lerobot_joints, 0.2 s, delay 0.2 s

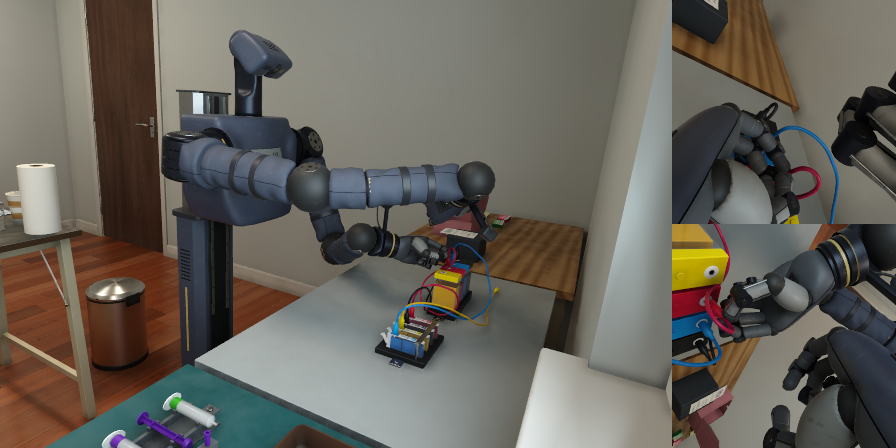R joints 84 2 -71 38 -47 94 -13, 589 115 239, 3 97 -23, -85 -10 -51, 6, tips 18 32 107, 18 63 108, 6 44 75, -10 40 66, -21 39 59. L joints 25 -1 -44 99 -59 -96 150, 596 105 133, 97 3 -22, 5 -99 9, 0, tips 18 -41 106, 19 -55 111, 6 -35 96, -10 -43 56, -22 -42 51. Torso joints 604. Base. Camera 858 -922 469, -48 84 -25, 86 51 6
{"right_j1.pos": 84.5, "right_j2.pos": 2.0, "right_j3.pos": -71.3, "right_j4.pos": 38.0, "right_j5.pos": -47.1, "right_j6.pos": 93.8, "right_j7.pos": -12.5, "right_grip.pos": 7, "right_thumb_x.pos": 17.7, "right_thumb_y.pos": 31.7, "right_thumb_z.pos": 106.7, "right_index_x.pos": 17.8, "right_index_y.pos": 62.7, "right_index_z.pos": 107.9, "right_middle_x.pos": 5.8, "right_middle_y.pos": 43.5, "right_middle_z.pos": 74.5, "right_ring_x.pos": -9.7, "right_ring_y.pos": 40.0, "right_ring_z.pos": 66.0, "right_little_x.pos": -21.0, "right_little_y.pos": 38.7, "right_little_z.pos": 59.4, "left_j1.pos": 24.6, "left_j2.pos": -0.6, "left_j3.pos": -44.1, "left_j4.pos": 99.3, "left_j5.pos": -59.4, "left_j6.pos": -96.0, "left_j7.pos": 150.3, "left_grip.pos": 0, "left_thumb_x.pos": 17.9, "left_thumb_y.pos": -40.7, "left_thumb_z.pos": 106.0, "left_index_x.pos": 19.2, "left_index_y.pos": -55.0, "left_index_z.pos": 110.7, "left_middle_x.pos": 5.9, "left_middle_y.pos": -34.6, "left_middle_z.pos": 96.4, "left_ring_x.pos": -9.9, "left_ring_y.pos": -42.8, "left_ring_z.pos": 55.7, "left_little_x.pos": -22.4, "left_little_y.pos": -42.1, "left_little_z.pos": 51.0, "t1.pos": 603.9, "forward.pos": 0.0, "left.pos": 0.0, "turn_left.pos": 0.0}

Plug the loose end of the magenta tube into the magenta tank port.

{"right_j1.pos": 84.5, "right_j2.pos": 2.2, "right_j3.pos": -71.3, "right_j4.pos": 38.2, "right_j5.pos": -47.1, "right_j6.pos": 93.7, "right_j7.pos": -12.4, "right_grip.pos": 7, "right_thumb_x.pos": 17.7, "right_thumb_y.pos": 31.6, "right_thumb_z.pos": 106.7, "right_index_x.pos": 18.1, "right_index_y.pos": 62.7, "right_index_z.pos": 108.2, "right_middle_x.pos": 5.7, "right_middle_y.pos": 43.7, "right_middle_z.pos": 74.8, "right_ring_x.pos": -9.8, "right_ring_y.pos": 40.0, "right_ring_z.pos": 65.8, "right_little_x.pos": -20.7, "right_little_y.pos": 38.6, "right_little_z.pos": 59.3, "left_j1.pos": 25.0, "left_j2.pos": -1.0, "left_j3.pos": -43.8, "left_j4.pos": 100.1, "left_j5.pos": -59.4, "left_j6.pos": -96.6, "left_j7.pos": 148.9, "left_grip.pos": 0, "left_thumb_x.pos": 18.8, "left_thumb_y.pos": -51.8, "left_thumb_z.pos": 98.4, "left_index_x.pos": 20.5, "left_index_y.pos": -44.8, "left_index_z.pos": 104.2, "left_middle_x.pos": 5.2, "left_middle_y.pos": -37.9, "left_middle_z.pos": 101.3, "left_ring_x.pos": -9.9, "left_ring_y.pos": -42.9, "left_ring_z.pos": 55.4, "left_little_x.pos": -22.1, "left_little_y.pos": -42.1, "left_little_z.pos": 51.0, "t1.pos": 603.7, "forward.pos": 0.0, "left.pos": 0.0, "turn_left.pos": 0.0}
